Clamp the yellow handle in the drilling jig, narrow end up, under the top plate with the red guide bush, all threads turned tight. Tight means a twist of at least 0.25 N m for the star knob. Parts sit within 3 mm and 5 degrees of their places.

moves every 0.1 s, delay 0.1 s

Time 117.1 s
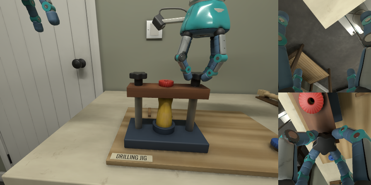C517 R530512315499600500596501528030t500478622i525500622m500522622r480500622e594441286 L445487306499600500600501505126t500573623i573500623m500427623r427500623e384452274

R501497499501559500500t500526485i464499477m500467478r532499479
R501497499501559500500t500528482i461499473m500463474r535499475e494487495
R501497499500560500500t500529481i460499471m500462472r536499473
R501497499500560500500i460499471r536499473
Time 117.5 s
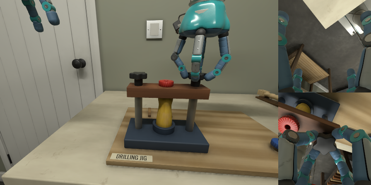C517 R530512314500600500582500442029t500478622i524500622m500521622r480500622e592436284 L445487306499600500600501505126t500573623i573500623m500427623r427500623e384452273

R501497499501559499500i460499471e491486494
R501497499500559499500
R501497499500559500500
R501497499501559500500i460499471r535499474e489484492
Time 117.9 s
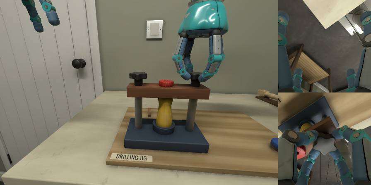C517 R530512315500600500494500400029t500479622i524500622m500521622r480500622e588429282 L445487306499600500600501505126t500573623i573500623m500427623r427500623e384452274

R501496499501559499500t500527484i462499475m501465476r533499477
R501496499500560500500t500528483i461499474m501464475r534499476
R501496499500559500500t500523487i467499480m501470481r529499482
R501496499501559500500t500508497i487500496m500488496r511500496
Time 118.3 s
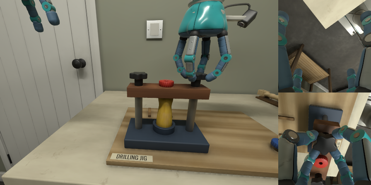C517 R530512315500600500425500434029t500479622i525500622m500521622r480500622e583424279 L445487306499600500600501505126t500573623i573500623m500427623r427500623e384452273

R500496499501555500500t500499500i501500500m500501500r499500500
R500497499500534500500t500498500i502500500m500502500r498500500
R500497499500508500500t500497499i503500499m500503499r497500499
R500498499500477500500t500497499i503500499m500503499r497500499
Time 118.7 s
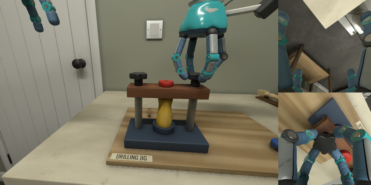C517 R530512315500600500400500501034t500476623i527500623m500524623r478500623e578420276 L445487306499600500600501505126t500573623i573500623m500427623r427500623e384452274

R501499498500453500500t500496500i504500500m500505500r494500500
R501500498499443500500r494500501e513512508
R501499499499441499500i500500501m500503501
R500499499500441500500t500499501
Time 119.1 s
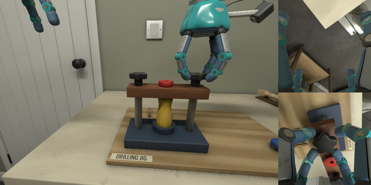C517 R530512315500600499415499447042t500472623i530500623m500528623r473500622e582423278 L445487306499600500600501505126t500573623i573500623m500427623r427500623e384452274

R500499499500441500500i499500500
R500499499500441500500t500499500
R500499499500441500500
R500499499499441500500e508512505
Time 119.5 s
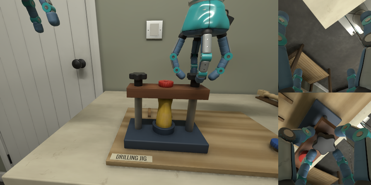C517 R530512315500600500489500401045t500471623i530500623m500529623r471500623e588430282 L445487306499600500600501505126t500573623i573500623m500427623r427500623e384452274

R500499499499441500500r499500500
R500499499500441500500
R500498498500441500500
R500498498499441500500e505510504
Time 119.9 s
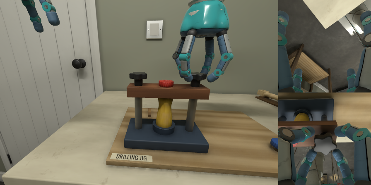C517 R530512315500600500571500429045t500470623i530500623m500529623r471500623e591435284 L445487306499600500600501505126t500573623i573500623m500427623r427500623e384452274

R500499499499441500500
R500499499500441500500
R501499499500441500500e505510503
R500499499499441500500
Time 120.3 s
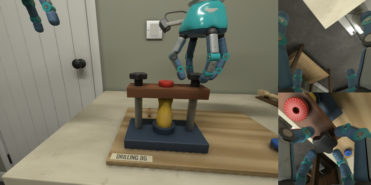C517 R530512315500600500599500511045t500470623i530500623m500529623r470500623e594441286 L445487306499600500600501505126t500573623i573500623m500427623r427500623e384452274

R500499499499441500500
R500499499499441500500e503509503
R500498499499440500500
R499498499500441500500
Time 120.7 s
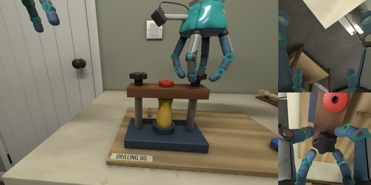C517 R530512315500600500553500585045t500470623i530500623m500529623r470500623e595445287 L445487306499600500600501505126t500573623i573500623m500427623r427500623e384452274

R500499499500441501500e503508502
R501499499499441500500
R500499499499441500500t500504500i496500500m500496500r504500500
R499499499499441500500i495500500m500495500e502508502
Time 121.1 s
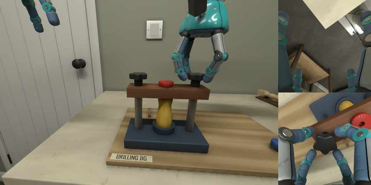C517 R530512315500600500467500594045t500470623i530500623m500529623r470500623e597449289 L445487306499600500600501505126t500573623i573500623m500427623r427500623e384452274

R500499499500445500500t500504500m500495500r504500500
R500498499500465500500t500504500i495500500m500494500r504500500
Rt500504500i495500500m500494500r504500500
Rt500504500i495500500m500499499r499500500
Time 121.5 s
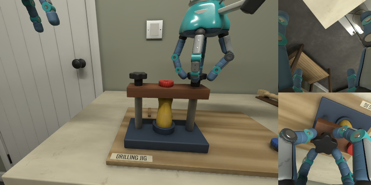C517 R530512315500600500412500547036t500475623i525500623m500525624r474500623e597452289 L445487306499600500600501505126t500573623i573500623m500427623r427500623e384452274

R500499498500500500500t500501500i499500500m500497499r501500500
R500499499500504500500t500511495i484500492m500481491r518500492
R500499500500523500500t500520489i472500483m500469482r531500483
R500499499501543500500t500521488i471500482m500468480r532500481
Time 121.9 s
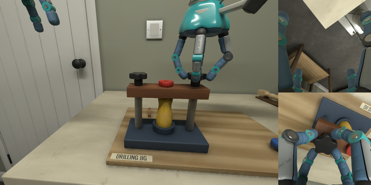C517 R530512315500600500412500548033t500477623i522500623m500523623r475500623e597452290 L445487306499600500600501505126t500573623i573500623m500427623r427500623e384452274

R501498499501551500500t500521489m500469481r532500482e499490497
R501498500501553500500t500522487i470500481m500467479r534500479
R501498500501554500500t500524486i467500478m500464476r537500476
R501498499500554500500t500527483i464500474m500461472r540500472
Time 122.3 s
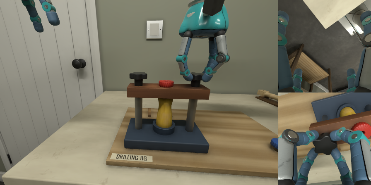C517 R530512315500600500465500594030t500478622i520500622m500522622r476500622e596449289 L445487306499600500600501505126t500573623i573500623m500427623r427500623e384452274

R502498499500553500500i464500473m499461471r540500471e498490497
R502497499501553500500m499461471
R502497499501554500500m499461471
R502497499501554500500
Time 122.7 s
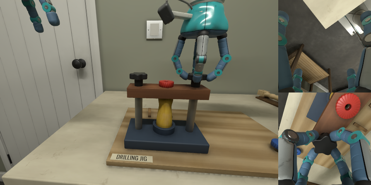C517 R530512315500600500544500590029t500478622i520500622m500521622r476500622e596445288 L445487306499600500600501505126t500573623i573500623m500427623r427500623e384452273

R501497498501554499500e496489496
R501497498500553499500
R501497498500553500500
R501497498501554500500i465500474m499461472e496488496
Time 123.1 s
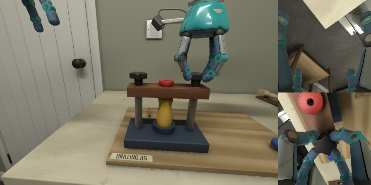C517 R530512315500600500595500530029t500478622i520500622m500521622r476500622e594441286 L445487306499600500600501505126t500573623i573500623m500427623r427500623e384452273

R501497498501554500500m499462472
R501497498501554499500m499462472
R500497498501553499500m498461471e493487495
R500497499501553500500t500527482m498462471
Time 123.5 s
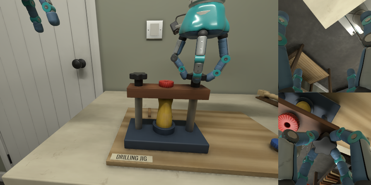C517 R530512315500600500587500451029t500478622i520500622m500521623r476500622e593438285 L445487306499600500600501505126t500573623i573500623m500427623r427500623e384452273

R500497499501553500500m498461471
R500497499501553500500m498461471
R500497499501554500500t500527483m498461471e491486494
R499497499500554500500m498461471
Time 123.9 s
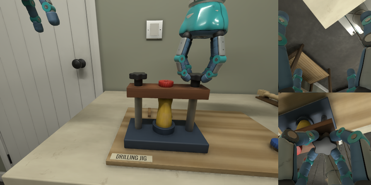C517 R530512315500600500525500403029t500479622i520500622m500521623r476500622e590433283 L445487306499600500600501505126t500573623i573500623m500427623r427500623e384452274

R499497500500554500500m498461471
R500497500501553499500m498461471
R500497500501554499500m498461471
R500497500501551500500m498461471e487486493
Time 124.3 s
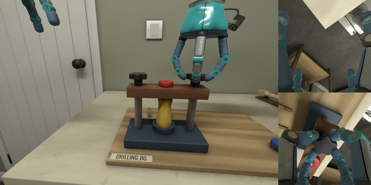C517 R530512315500600500448500415029t500479622i520500622m500521623r476500622e586427281 L445487306499600500600501505126t500573623i573500623m500427623r427500623e384452274

R500496500500532500500m497461471r541500470
R499496501500512500500m497460470
Rm497461470
Rm497460470
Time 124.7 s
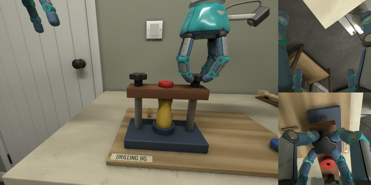C517 R530513314500600499415500447029t500479622i519500622m500522623r475500622e583424279 L445487306499600500600501505126t500573623i573500623m500427623r427500623e384452274

Rt500520489i472500483m498468480r533500480
Rt500507497i489500495m499488495r513500495
Rt500499500i501500500m500501500r499500500
R499497501t500498500i502500500m500501500r498500500
Rt500497500i503500500m500502500r498500500
Rt500496500i503500500m500502500r497500500
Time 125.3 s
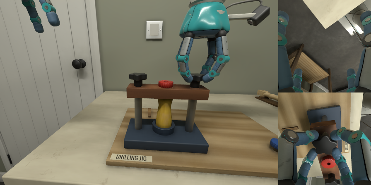C517 R530512315500600500414500448034t500477622i522500623m500525624r473500623e583424279 L445487306499600500600501505126t500573623i573500623m500427623r427500623e384452274

Ri502500499m500502499r498500500
Rt500499500r499500500
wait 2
R501497499
R501488498
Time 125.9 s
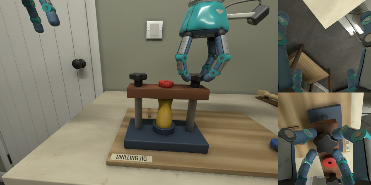C517 R530512315500600500414500449039t500474622i525500622m500527623r471500623e582424279 L445487306499600500600501505126t500573623i573500623m500427623r427500623e384452274

R500478498t500499500i502500500m500502500
R500469497i503500501
R500464497t500497500i503500501r499500500
R500468498t500497501i503500501
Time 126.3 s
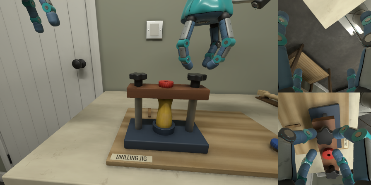C517 R530504315500600500414500449041t500474622i526500622m500528623r471500623e584421276 L445487306499600500600501505126t500573623i573500623m500427623r427500623e384452274

R500477498
R500487499
R500495499
hold
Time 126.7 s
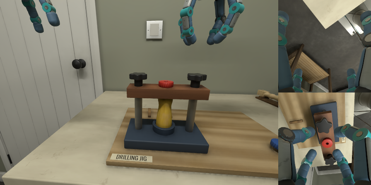C517 R530494314500600500414500449045t500471623i529500623m500529623r470500623e585418273 L445487306499600500600501505126t500573623i573500623m500427623r427500623e384452274

hold
hold
hold
hold
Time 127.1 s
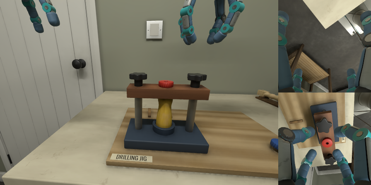C517 R530494314500600500414500449045t500471623i529500623m500529623r470500623e585418273 L445487306499600500600501505126t500573623i573500623m500427623r427500623e384452274

hold
hold
hold
hold
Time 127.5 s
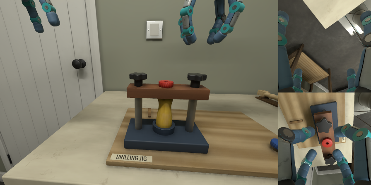C517 R530494314500600500414500449045t500471623i529500623m500529623r470500623e585418273 L445487306499600500600501505126t500573623i573500623m500427623r427500623e384452274

done
